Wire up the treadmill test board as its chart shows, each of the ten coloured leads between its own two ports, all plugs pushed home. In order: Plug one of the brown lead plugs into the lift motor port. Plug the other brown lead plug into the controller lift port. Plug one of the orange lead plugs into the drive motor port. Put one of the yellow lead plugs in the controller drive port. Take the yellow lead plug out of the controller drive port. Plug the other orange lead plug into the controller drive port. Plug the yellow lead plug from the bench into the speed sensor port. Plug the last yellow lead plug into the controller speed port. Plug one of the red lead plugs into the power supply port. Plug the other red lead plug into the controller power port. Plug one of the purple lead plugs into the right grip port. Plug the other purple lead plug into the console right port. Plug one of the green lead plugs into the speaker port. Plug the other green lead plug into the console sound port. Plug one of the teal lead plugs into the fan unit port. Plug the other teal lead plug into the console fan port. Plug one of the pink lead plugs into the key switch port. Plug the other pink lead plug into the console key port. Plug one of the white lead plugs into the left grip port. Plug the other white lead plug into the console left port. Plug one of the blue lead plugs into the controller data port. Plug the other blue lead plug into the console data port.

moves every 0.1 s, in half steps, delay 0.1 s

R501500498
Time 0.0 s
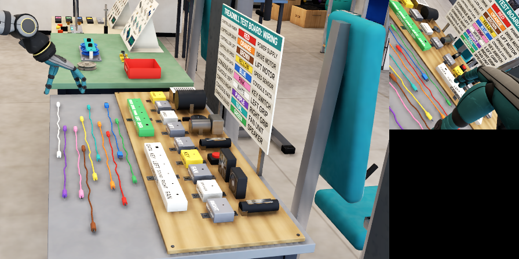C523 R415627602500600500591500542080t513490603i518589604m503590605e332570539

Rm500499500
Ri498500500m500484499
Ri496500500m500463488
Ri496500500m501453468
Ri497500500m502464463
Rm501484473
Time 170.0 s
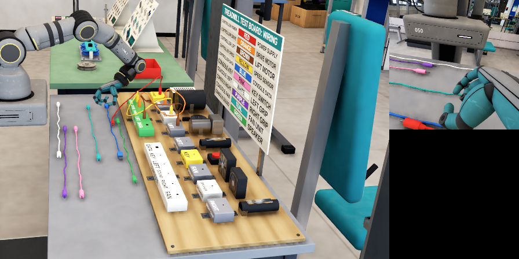C523 R427679714501579438400500498010t514523591i515556592m506536562e410599698

R527524453500488500500
R535530441500484500500
R538536436500482500500
R538536436500482500500
R529538450500486500500
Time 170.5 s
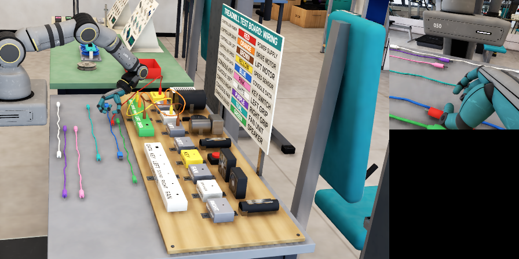C523 R434684704507579439401500488010t514523591i515556592m506536562e412601695

R519538467
R509534489
R502526504501498498500
R499516509
hold
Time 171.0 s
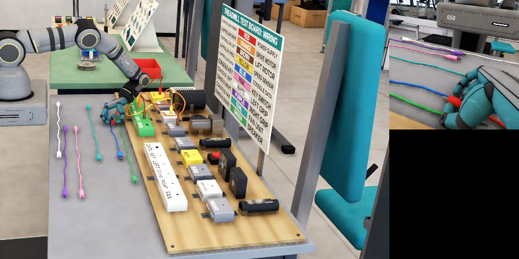C523 R437691699510579439401499483010t515523591i515556592m506536561e413606694

Rm499500502
R502506501t499502500i500497500
R502506501t499504500i500495500
Rt499504500i500495500
R500506500i501495500
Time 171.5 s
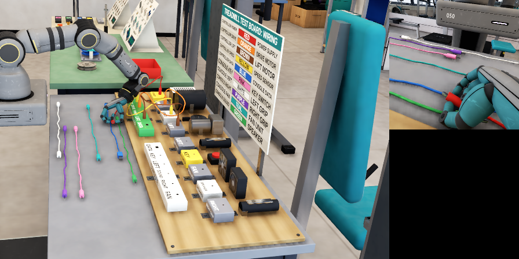C523 R437691700511579440402500483008t516525591i515554592m505536560e413606695

R500506500t499501500i501495500
Rt499497500i501495500
Rt499501498i500497498
Rt500511494i502490493m500500501
Rt501519489i503484487m500501498
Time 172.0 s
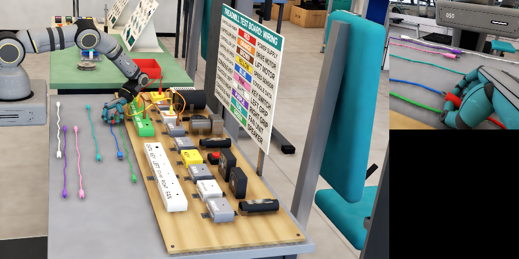C523 R437692700511579440402500483003t516526590i515548592m505536559e413606695

Rt502520489i504482487m500500498
Rt502521489i503482488m500500498
Rm500500498
Rm500500498
R500492500t501521487i504481486m500500498
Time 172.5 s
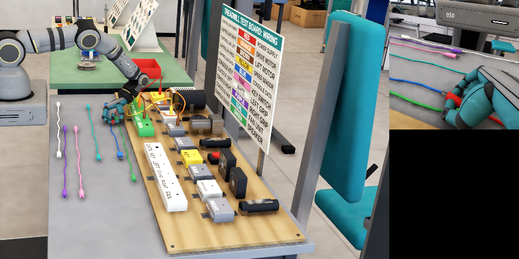C523 R437692700511579440402500483001t516528590i516547591m505537556e413607695

R501482498
R501464498t502521487m500501498
R499452497t502517490i503483489
R498452499t502513493i503487492m500501498
R498460499t501510496i501490495
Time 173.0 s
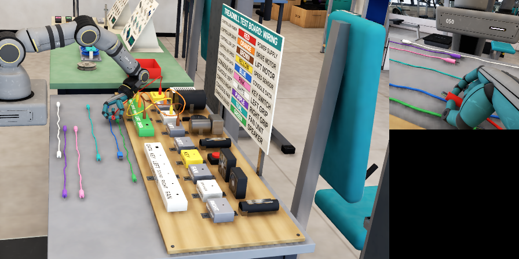C523 R437686700511579440402500483001t515528590i516547591m505538553e413603694

R500476500
Rt501510495
R500496500499500502500
hold
Rt505510495
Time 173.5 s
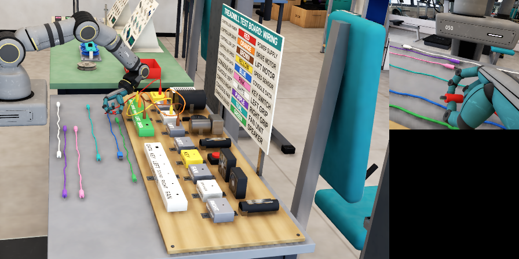C523 R437682700511579439401500483001t512528590i522545591m505538552e412599694

hold
hold
Ri495490494
R501498498
R503490499501508498500
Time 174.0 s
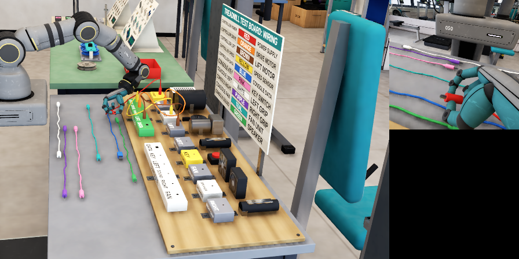C523 R437682700510579439401500483001t513528590i521546592m505538552e412600694

R506478499503518495500
R508460498508534491500
R510446499511548486500
R511436497517558477500
R511432497519564470500
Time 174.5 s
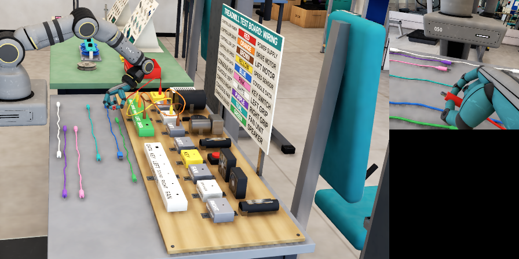C523 R438676701503581441400506503002t515528590i517547592m505538552e412596690

R509432496524564461500
R508434498528562456500t503511495i501489493m500500501
R510436499532556449500t503513494i501487492
R512440500534552446500t503515492i502486490
R514444500536548442500t502515493i503487492
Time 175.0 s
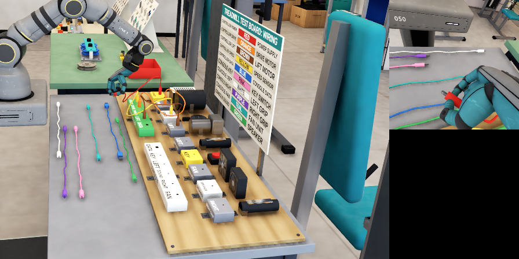C523 R440663701507590457417529547002t517528590i516547592m505538553e405576677

R519448500537546441500t502515492i503486491
R531454503538542439500t501513494i502488493m500500499
R544462509540540440500t501515493i503486491
R561478512540540440500t501512494i503488492
R575492516540540440500t501515492i503486490
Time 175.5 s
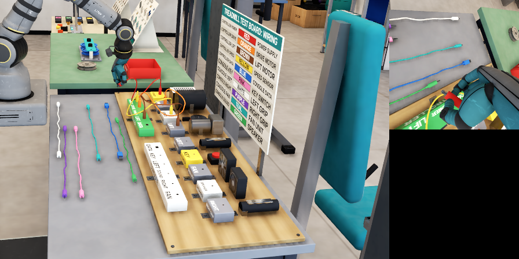C523 R447653703535591476453539579002t517528590i516547592m505538552e386560669

R581510518540542440500t501517491i504484489
R580526520540544440500t501519489i504483487m500500501
R566544515538546443500t502520488i505481486
R554550512534550446500t502521487i505480484e586598341
R534546510532552449500e591636328
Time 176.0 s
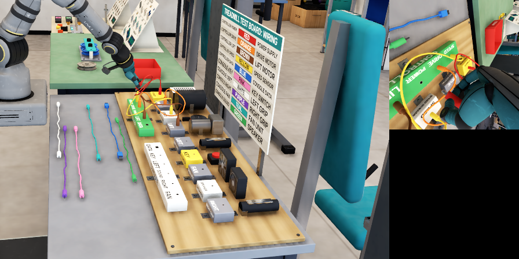C523 R462658707564575484495525597001t517529590i515547592m505538553e386560660

R517540511533550452500
R501544513528542459500
R490554512522534469500
R490560512514520481500
R492558509e535578494
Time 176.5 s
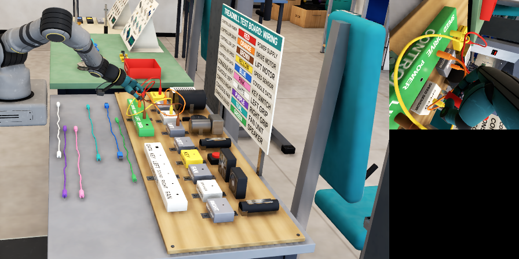C523 R465667708576559474530504595001t517529590i515547592m505538553e403587636

R498544506503504495500t501519489i505481486
R501530503t500515492i504484489m500500499
R502516501t499511495i502488492
Rt499509496i502489493
hold
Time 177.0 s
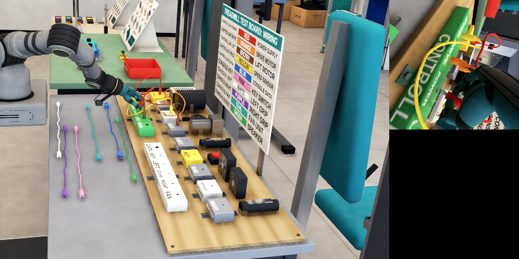C523 R465675709577557473533500594002t516528590i516547592m505538552e408598636

hold
hold
hold
hold
R499500502
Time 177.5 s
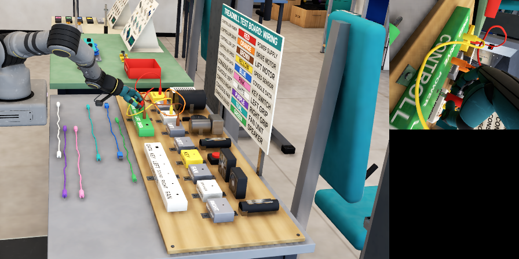C523 R465675709577557473533500594002t514528591i518547592m505538552e408599636

hold
hold
hold
hold
R506502502500500496500
R510504504500500488500
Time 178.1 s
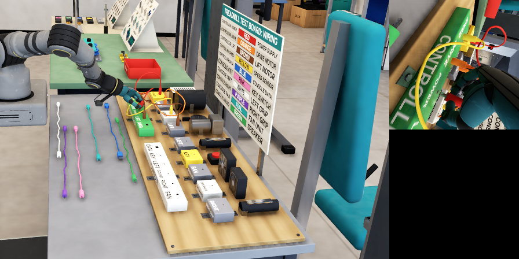C523 R464675710577557473533500594002t514528591i518547592m505538552e408599636

R514508504499500483500t503511495m500500501
R511510505500500481500
R508512503500500486500
R500512500
R495510497
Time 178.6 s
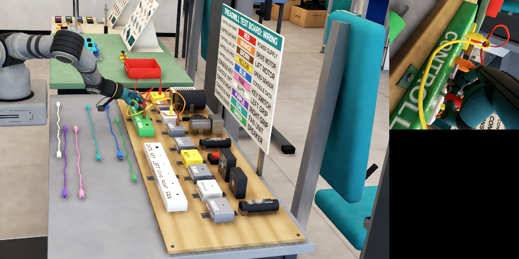C523 R467677710583549473533497594002t515528591i518547592m505538553e410603637

R492506497
Rt503513494i501487492
Rt503515492i501485490
Rt503517490i502484488
Rt503519489i504483488
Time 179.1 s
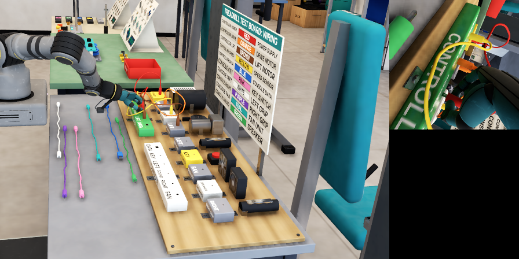C523 R466678710583548473533497594002t515528591i515547591m505538553e411605637

Rt504521487i505481486
Rt504522486i505481485
R498504499
R496510500e500514496
R496518500
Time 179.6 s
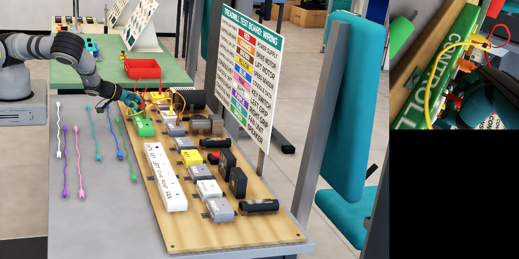C523 R466678710583548473533497594001t515528590i516547591m505538553e411605637

R496524500
R496526500
hold
R498510499
R498502499
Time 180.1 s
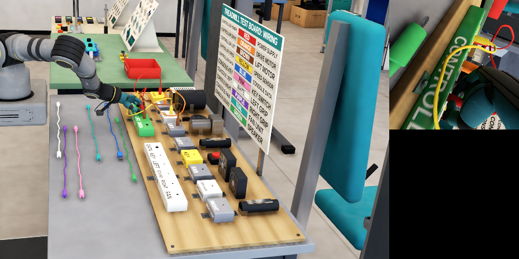C523 R466680710584548473533496594001t514529590i516547591m505538553e411607637

R498498499
hold
hold
hold
R497498501t502511494i502489493
